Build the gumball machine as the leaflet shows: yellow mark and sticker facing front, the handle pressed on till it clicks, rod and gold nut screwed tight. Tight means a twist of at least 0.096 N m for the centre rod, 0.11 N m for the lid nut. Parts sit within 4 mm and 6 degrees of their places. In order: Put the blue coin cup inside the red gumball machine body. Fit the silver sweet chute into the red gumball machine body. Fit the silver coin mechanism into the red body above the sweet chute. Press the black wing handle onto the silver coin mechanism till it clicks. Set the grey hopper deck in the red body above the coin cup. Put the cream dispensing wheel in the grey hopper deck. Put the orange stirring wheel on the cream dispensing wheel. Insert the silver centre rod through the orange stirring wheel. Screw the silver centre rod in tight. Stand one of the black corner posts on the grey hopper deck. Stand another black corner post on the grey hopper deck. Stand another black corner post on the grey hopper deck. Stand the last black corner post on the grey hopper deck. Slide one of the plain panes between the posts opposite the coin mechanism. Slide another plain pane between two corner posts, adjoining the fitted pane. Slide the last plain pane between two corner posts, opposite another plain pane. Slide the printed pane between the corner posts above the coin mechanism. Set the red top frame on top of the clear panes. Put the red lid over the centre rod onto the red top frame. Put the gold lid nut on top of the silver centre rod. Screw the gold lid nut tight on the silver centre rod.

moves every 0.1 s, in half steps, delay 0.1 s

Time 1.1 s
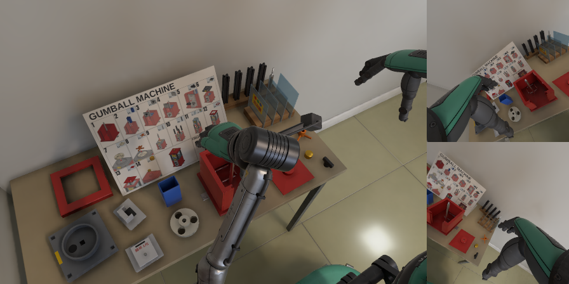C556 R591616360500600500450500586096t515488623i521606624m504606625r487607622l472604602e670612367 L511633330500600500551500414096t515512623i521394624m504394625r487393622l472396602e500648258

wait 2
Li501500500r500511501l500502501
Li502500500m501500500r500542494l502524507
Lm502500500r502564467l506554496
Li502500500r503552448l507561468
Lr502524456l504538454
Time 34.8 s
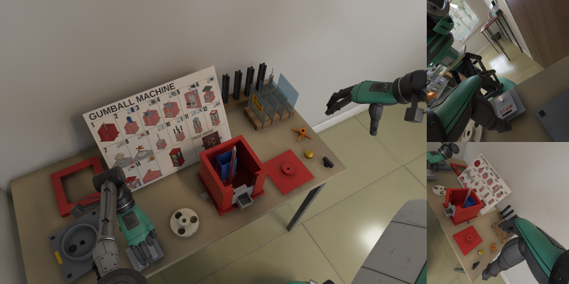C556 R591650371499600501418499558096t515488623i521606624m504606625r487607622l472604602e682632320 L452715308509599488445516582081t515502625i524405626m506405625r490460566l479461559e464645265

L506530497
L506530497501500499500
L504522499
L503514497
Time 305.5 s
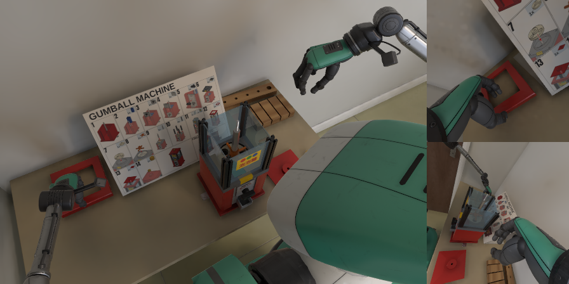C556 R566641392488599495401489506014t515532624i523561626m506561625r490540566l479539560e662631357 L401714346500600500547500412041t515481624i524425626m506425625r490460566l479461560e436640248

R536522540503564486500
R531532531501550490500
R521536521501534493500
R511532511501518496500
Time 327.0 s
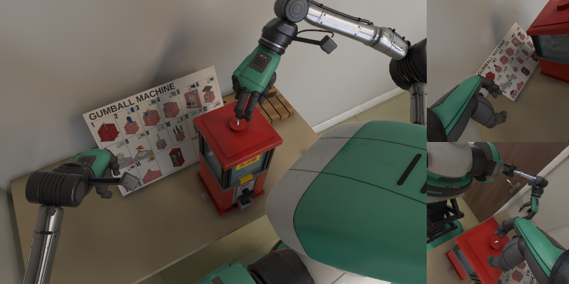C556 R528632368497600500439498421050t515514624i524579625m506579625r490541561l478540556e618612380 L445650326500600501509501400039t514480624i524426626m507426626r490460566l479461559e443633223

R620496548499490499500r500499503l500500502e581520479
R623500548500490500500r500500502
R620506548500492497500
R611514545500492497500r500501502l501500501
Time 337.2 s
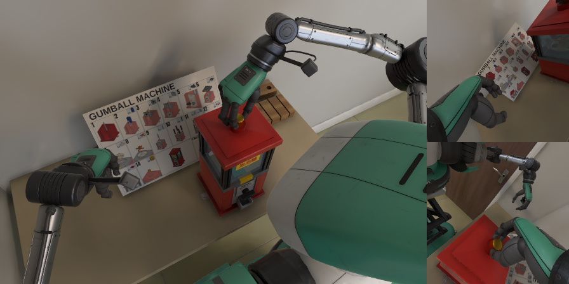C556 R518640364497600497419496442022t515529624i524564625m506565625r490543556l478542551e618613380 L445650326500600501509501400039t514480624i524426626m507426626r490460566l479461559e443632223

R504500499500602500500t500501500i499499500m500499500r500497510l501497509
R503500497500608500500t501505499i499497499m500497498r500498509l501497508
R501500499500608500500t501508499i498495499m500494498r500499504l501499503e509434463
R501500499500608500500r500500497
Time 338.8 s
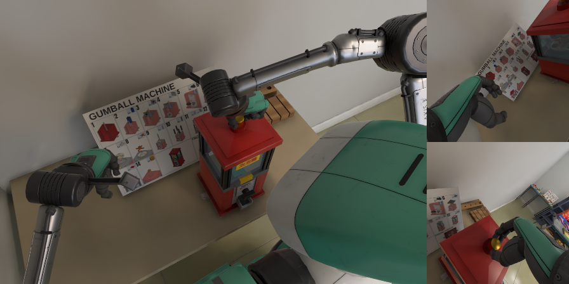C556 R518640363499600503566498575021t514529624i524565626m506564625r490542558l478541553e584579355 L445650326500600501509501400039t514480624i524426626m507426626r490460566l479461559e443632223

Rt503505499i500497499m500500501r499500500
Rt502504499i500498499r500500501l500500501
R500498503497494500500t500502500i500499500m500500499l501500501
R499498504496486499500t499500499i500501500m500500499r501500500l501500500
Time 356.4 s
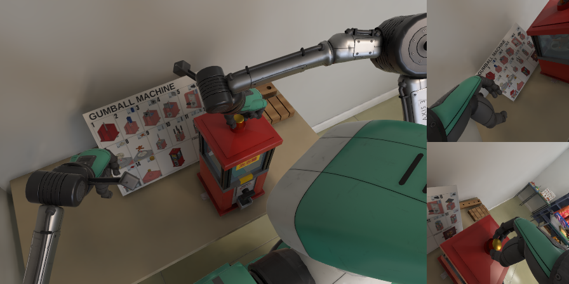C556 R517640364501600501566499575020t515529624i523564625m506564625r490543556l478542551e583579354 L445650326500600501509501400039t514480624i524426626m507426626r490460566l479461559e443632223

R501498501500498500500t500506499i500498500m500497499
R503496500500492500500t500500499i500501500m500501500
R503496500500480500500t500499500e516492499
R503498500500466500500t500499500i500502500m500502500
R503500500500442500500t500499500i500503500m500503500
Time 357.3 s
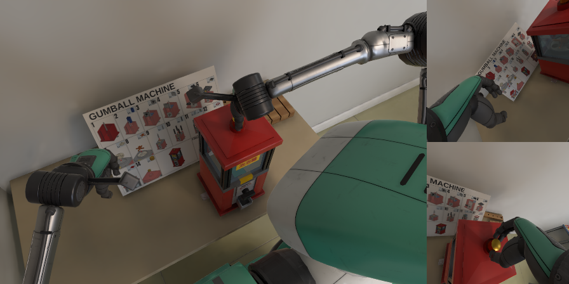C556 R518640364500600501499499600029t515524625i524568625m506568625r490543556l478542551e597579359 L445650326500600501509501400039t514480624i524426626m507426626r490460566l479461559e443632223

R500500497499390501500i500501500l500499503
R500500497499388501500r500497504l501498506e592570545
R500500500499388501500r500499505
R501500501499388501500i500501500r500499505l500500503
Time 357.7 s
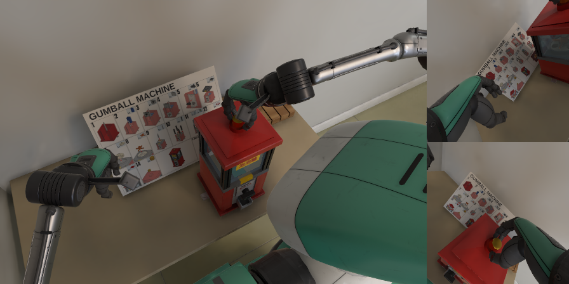C556 R518640364500600501428499569031t515523625i524569625m506570626r490540560l478540555e617590368 L445650326500600501509501400039t514480624i524426626m507426626r490460566l479461559e443632223

R503502500497390503500r500500504l500500502e541574530
R500500500497390503500l500500502
R499498501497388503500r500500502l501499502
R499500501499388501500r500500501
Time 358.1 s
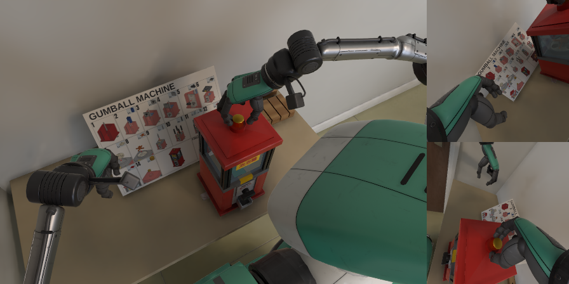C556 R518640364499600501400499497032t515523625i524570625m506570626r490540565l478540559e625605375 L445650326500600501509501400039t514480624i524426626m507426626r490460566l479461559e443632223

R499500501499388501500e443540528
R499500499497388500500
R497498497497388500500
R499498499499388499500e401516511
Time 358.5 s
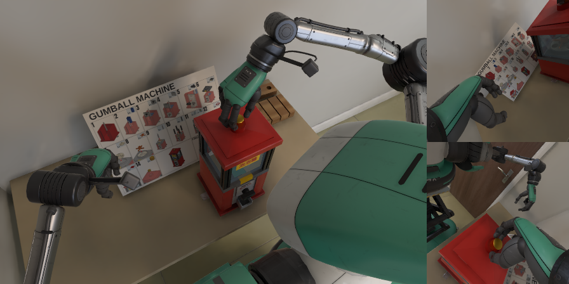C556 R518640364498600501433499426032t515523625i524570625m506570626r490540566l479539559e615614381 L445650326500600501509501400039t514480624i524426626m507426626r490460566l479461559e443633223

R499498499499388499500
R500498497497412497500
R500500497497454497500
hold
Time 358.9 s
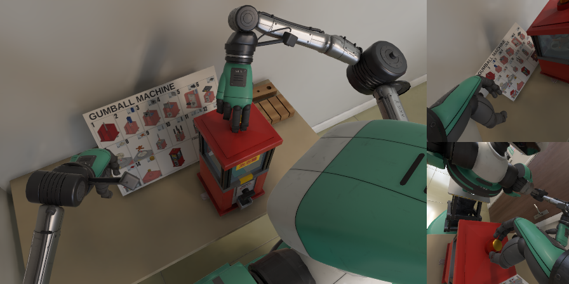C556 R518640364498600499494499400032t515523625i524570625m506570626r490540566l479539559e595618382 L445650326500600501509501400039t514480624i524426626m507426626r490460566l479461559e443632223

hold
hold
R499500499
hold
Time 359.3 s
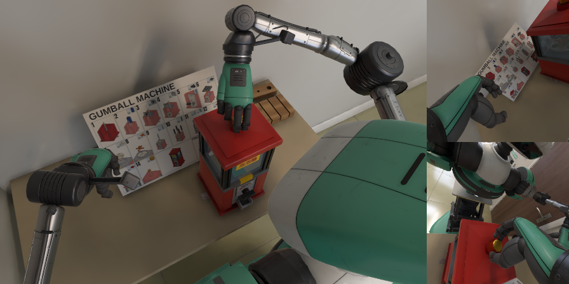C556 R518640364499600499496499400032t515523625i524570625m506570626r490540566l479539559e593618382 L445650326500600501509501400039t514480624i524426626m507426626r490460566l479461559e443632223

R499502499
R499502499
hold
hold
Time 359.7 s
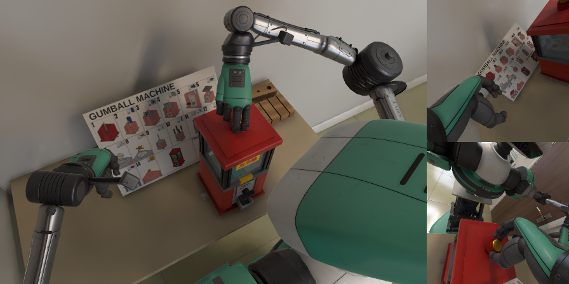C556 R518641364499600499496499400032t515523625i524570625m506570626r490540566l479539559e593618382 L445650326500600501509501400039t514480624i524426626m507426626r490460566l479461559e443632223

hold
R500500500500504500500t500506500i500496500m500495500e510492499
R503500500500512500500
R503500500503526500500m500495500
R501500499500544500500t500503499i500501500m500499499
R500500500500566500500t501509497i500498499m500496498r500500498l500500499
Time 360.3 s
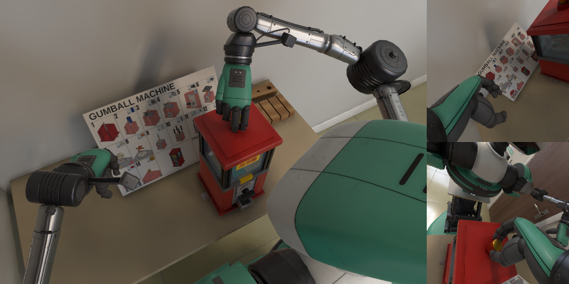C556 R518641364499600499487499401024t514527625i524566625m506566626r490540566l479539559e596617382 L445650326500600501509501400039t514480624i524426626m507426626r490460566l479461559e443632223

R500500500500586500500t503516495i499495498m500494497r500500497l500500497e581492499
R501498499501602501500t503518495i499493498m500493497
R503498497499610501500t502519494i499492498m499491496r500500497l501500497e596472481
R501498496499614501500t502519494m499490496r500500497l501501498
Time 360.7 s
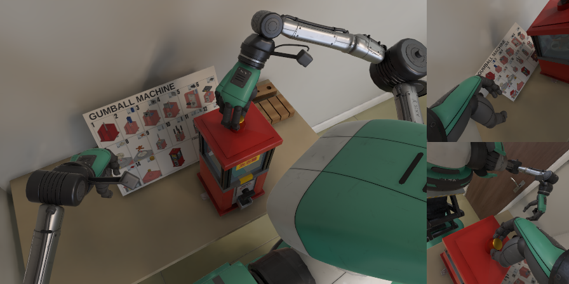C556 R518641364500600500435500424021t515530624i523566624m506565625r490540563l479539557e611615382 L445650326500600501509501400039t514480624i524426626m507426626r490460566l479461559e443632223

R501498496500614500500t502519494i499491498l501501498
R500498497500614500500t502518494i499492498m500490497r500500497l500500498
R500498497500614500500t502517495l500500498e521436465
R500498497501614501500t502516495i499493498m500491497r500501497l500500498
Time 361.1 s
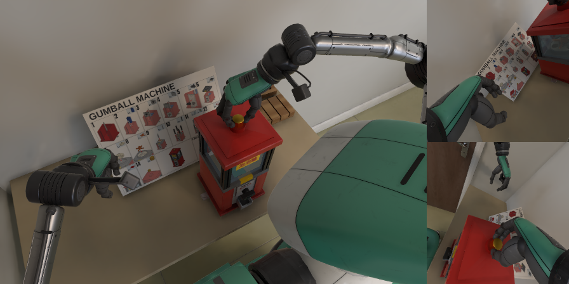C556 R518641364500600500400500496019t514531624i524565625m505565624r490540560l479540554e624607376 L445650326500600501509501400039t514480624i524426626m507426626r490460566l479461559e443632223

R500498500503614500500t502514496i499494499m500492497l500501498
R500498500503614500500t502513496e442418461
R500498500503614497500t501511497i499495499m500493498r500501499l500501499
R499498501503614497500t501510498m500494498l500501499
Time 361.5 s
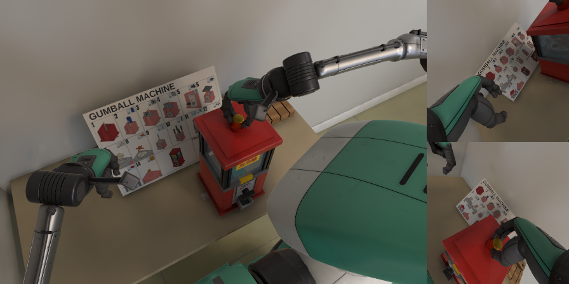C556 R518641364499600500428499569020t515530624i524565625m506565625r490541558l479541552e619592369 L445650326500600501509501400039t514480624i524426626m507426626r490460566l479461559e443632223

R500498503503614497500t500509498i499496499r499501499e396456465
R501498501501614499500t500508498m500495498r499501499
R501498501501612499500i499497499m500496499e400470455
R501498501501612499500t499507498i499498499m500497499r500501499
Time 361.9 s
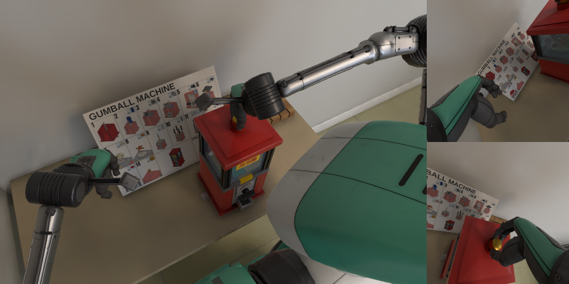C556 R517641363500600500501500600021t515529624i524565625m506564625r490542557l478542551e599582362 L445651326500600501509501400039t514480624i524426626m507426626r490460566l479461559e443633223

R501498501503606500500t499507498m500498499e417490461
R501498501503568500500
Rt500508498m500497499
R503498500500504500500
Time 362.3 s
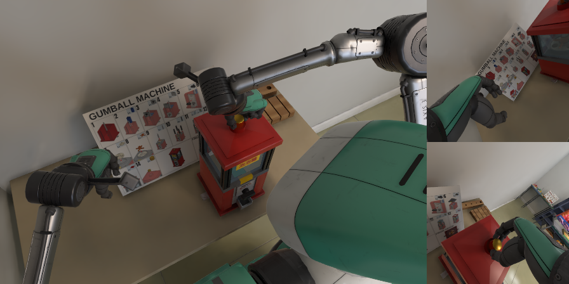C556 R517641364500600501565499576022t514529624i523565625m506565625r490543556l478542551e583579354 L445651326500600501509501400039t514480624i524426626m507426626r490460566l479461559e443632223

hold
Rt501510498i500497500
R501498501t501508498i500498500
R501498501500492500500t500503500i500499500m500499500
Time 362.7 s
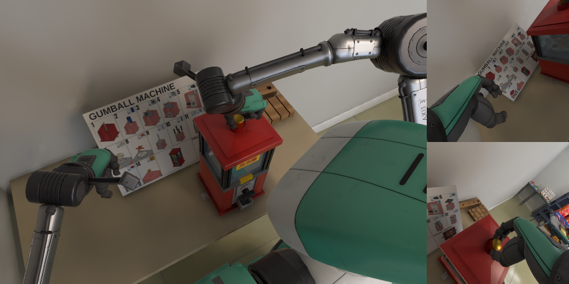C556 R517641363500600501567499575021t514529624i524565625m506564625r490543556l478542551e583579354 L445650326500600501509501400039t514480624i524426626m507426626r490460566l479461559e443632223

R504496501499484499500t500499500i500501500m500501500
R504496501499472499500t500499500i500502500m500502500
R501498501500456500500t500498500i500502500m500503500
R501500499499428501500i500503500m500503500e555500519
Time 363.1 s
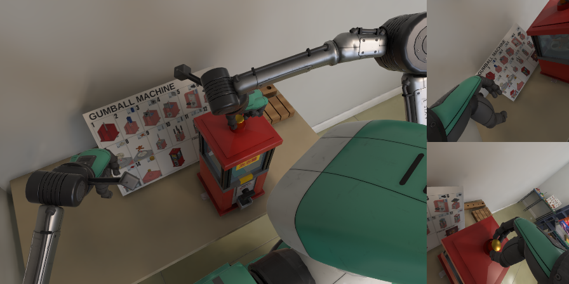C556 R518640364501600501555499584025t514526625i524566625m506566625r490543556l478542551e585579355 L445650326500600501509501400039t514480624i524426626m507426626r490460566l479461559e443632223

R501500499499404501500t499498500m500503500
R503500500500392500500i500500499
R503500500500388500500t500498499i500499500m500502500r500499502l500499501e600534545
R501500499499388501500i500501500r500499504l500499504
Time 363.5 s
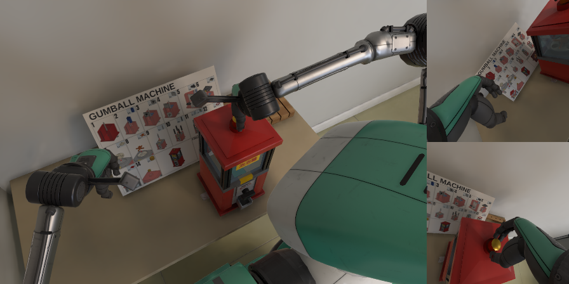C556 R518640364501600501489499599030t514524625i524568624m506569625r490543556l478542551e599581361 L445650326500600501509501400039t514480624i524426626m507426626r490460566l479461559e443632223

R500498497499388501500i500502501m500501500l500499503e599562543
R501500499499388501500t501500500r500499506l501499505
R500502500499388501500l500500503
R501502501497388503500r500499505l500500503e554576532
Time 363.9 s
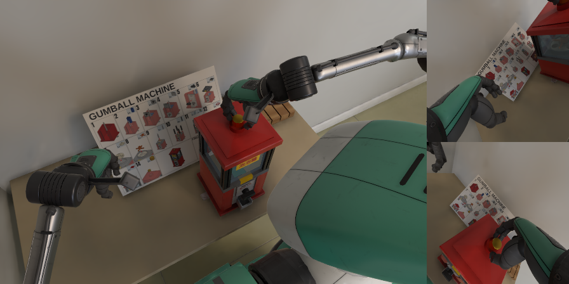C556 R518640364500600502421499561032t514523624i524570625m506570625r490541562l478540556e618593370 L445650326500600501509501400039t514480624i524426626m507426626r490460566l479461559e443632223

R501500501497390503500r500500502l500500502
R500498500497390503500r500500502
R500500500499388501500
R499500501499388501500e455544528
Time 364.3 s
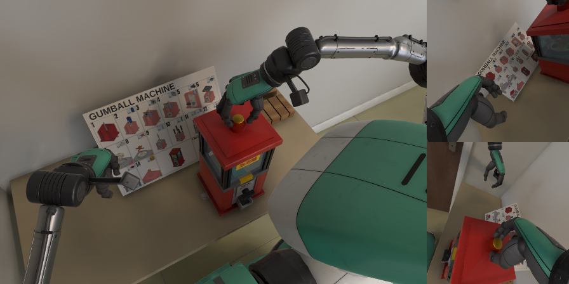C556 R518640364499600501401499486032t515523624i524570625m506570625r490540565l478540558e625607376 L445650326500600501509501400039t514480624i524426626m507426626r490460566l479461559e443632223

R497500500499388501500l501499501
R497498500497388500500
R499498499499386499500e399518515
R499498499499386499500
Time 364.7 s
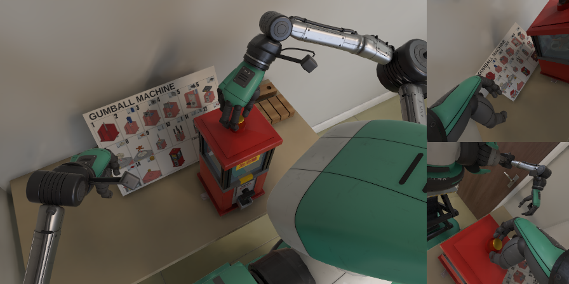C556 R518640364498600501441499419032t515523624i524570625m506570625r490540566l479539559e612616382 L445650326500600501509501400039t514480624i524426626m507426626r490460566l479461559e443632223

R500498497499394499500
R500502497497432497500
hold
hold
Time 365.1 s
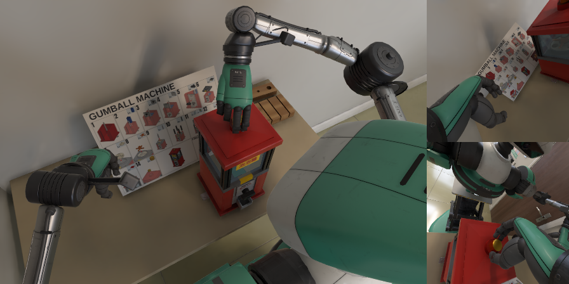C556 R518641364498600499497499400032t515523624i524570625m506570625r490540566l479539559e594618382 L445651326500600501509501400039t514480624i524426626m507426626r490460566l479461559e443632223

hold
R500498500
Rt500502500i500497500m500497500
R499500499500506500500t500504500i500495500m500495500e506494500
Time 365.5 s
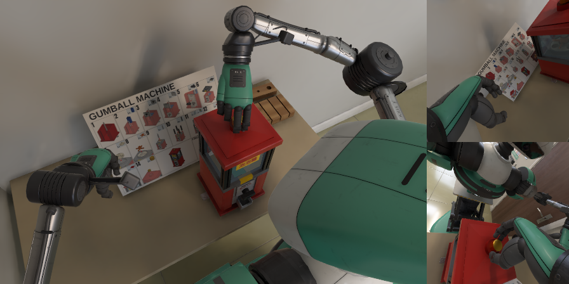C556 R518640364499600499497499400032t515523624i524570625m506570625r490540566l479539559e593618382 L445650326500600501509501400039t514480624i524426626m507426626r490460566l479461559e443632223

R500500497500514500500i500495500e514490500
R501500499500530500500t500504500m500497500
R501498499500544500500t501501500m500499500
R501502499500566500500t501510498i499496499m500496499r500500498l500500499
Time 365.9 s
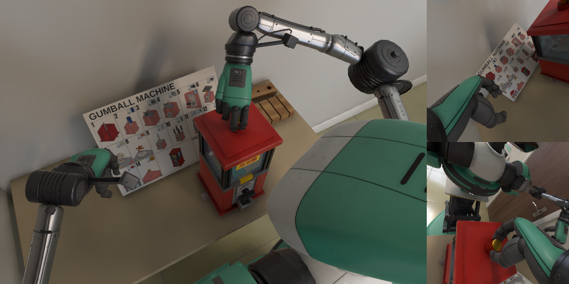C556 R518641364499600499482499402024t514526624i524565625m506565625r490540566l479539559e596617382 L445650326500600501509501400039t514480624i524426626m507426626r490460566l479461559e443632223

R499500499500586500500t502518495i499492498m500492497r500500497l500500497e581492499
R500500500500602500500t502519494i499492497m500491496l501500497
R501500499500610500500t502517495i499492497m500491496r500500497e592474482
R501498499499612501500t501514496i499493498m499491497r500500497l501501498
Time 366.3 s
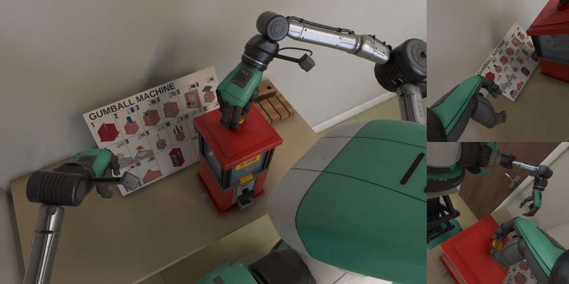C556 R518641364499600500427500432020t515529624i524563625m506565625r490540563l479539557e611616382 L445650326500600501509501400039t514480624i524426626m507426626r490460566l479461559e443632223

R501498499499612501500t501513497m499492498l500500498
R501500499500614500500t501512497i499494499r500500497l500500498e546446466
R500500500501614499500t502511497m500493497l500500498
R500500500501614499500t502509498i499495499m500494498r500501497l500501498
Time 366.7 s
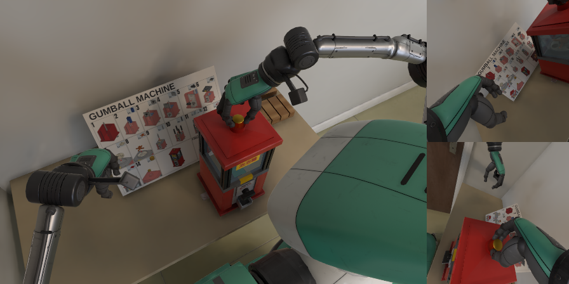C556 R518641364499600500400499506020t514529624i524563625m506565625r490540560l479539554e625607376 L445650326500600501509501400039t514480624i524426626m507426626r490460566l479461559e443632223

R501498501501614499500t501507499i500496499m500495498l500501498e465422464
R501498501503614497500t501505499
R503498500503614497500i500497499m500496499r499501499l500501499e423418456
R503498500503614497500t500503499r499502499l500501500
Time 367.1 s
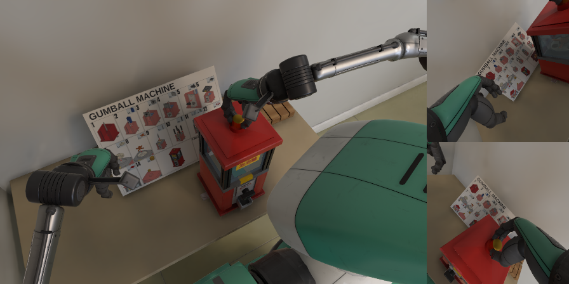C556 R517640364499600499435500576021t515529624i524563625m506565625r490541558l479540552e619592369 L445650326500600501509501400039t514480624i524426626m507426626r490460566l479461559e443632223

R503498500503614497500t500502499i499498499m500497499r500501501l500500501e399438448
R501498501503614497500r500500502l501499502
R503498500503614497500t499504499i499497499m500496498e396468451
R501498499501614499500t500508498i499496499m500495498
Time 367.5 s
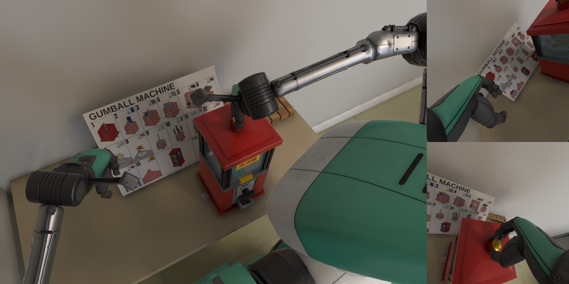C556 R517641364499600500511500599022t515527624i524564625m506565625r490542559l479540553e600580360 L445650326500600501509501400039t514480624i524426626m507426626r490460566l479461559e443632223

R500498500501606499500t500511498i499494499m500494498r500501499l500501499
R500498500501566499500t501512497m500494498r500501498
R501498499501526499500l500501498
Rt501509498r500501498
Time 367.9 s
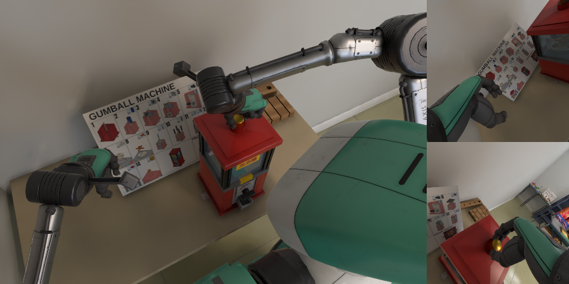C556 R517641364500600501566499575021t514528624i524563625m507564625r490542558l478541553e583578354 L445651326500600501509501400039t514480624i524426626m507426626r490460566l479461559e443632223

Rt501507499i499496499m500496499
R500498500500498500500t500505499i499497499m500497499
R500498500500492500500t500502500i500499500m500499500r500499500
R503500500500486500500t500500499i500501500m500501500r500499501e511494497
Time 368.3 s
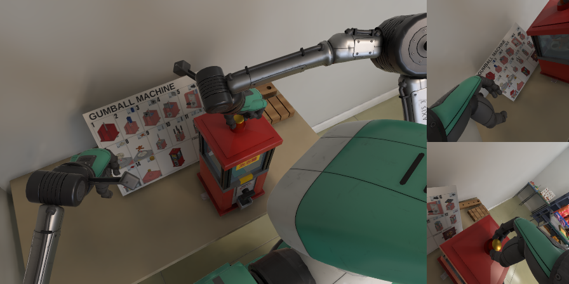C556 R517640364501600501566499575021t515527624i524563626m507564625r490543556l478541551e583579354 L445650326500600501509501400039t514480624i524426626m507426626r490460566l479461559e443632223

R503500500500472500500t500499500i500501500m500501500
R503500500500456500500t500499500i500502500m500502500
R503500500497428500500t499498500i500503500m500503500
R503500500497404500500t499497500i500504500m500504500e579508532
